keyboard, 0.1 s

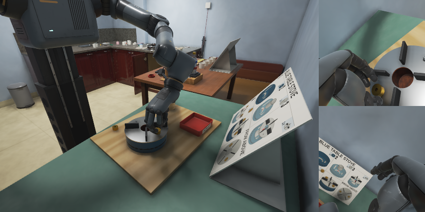R 70 -133 503, 0 100 0, 83 0 -56, 96, tips 17 -13 122, 29 106 123, 6 107 125, -18 107 121. L -8 323 457, 2 100 1, 68 -2 73, 28, tips 16 -25 123, 26 -70 125, 6 -68 124, -13 -40 66. Camera 424, 0 47 88, 100 1 0

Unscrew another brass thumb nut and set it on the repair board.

L> e6 x1
